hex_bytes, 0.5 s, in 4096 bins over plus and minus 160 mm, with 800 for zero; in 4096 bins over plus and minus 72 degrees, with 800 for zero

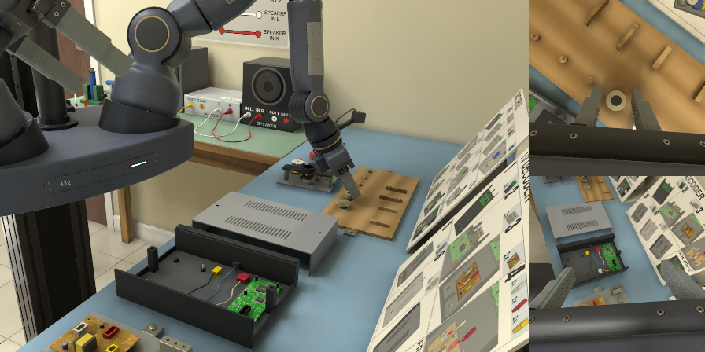R -180 91 490, 66 67 35, 67 -30 -68, 110. L 217 418 956, 51 86 7, 13 0 -99, 37. Base. Camera 454, 2 38 92, 100 -4 0

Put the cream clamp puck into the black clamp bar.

8008008008008008000008218037CB8047FA7FBFF3800800800
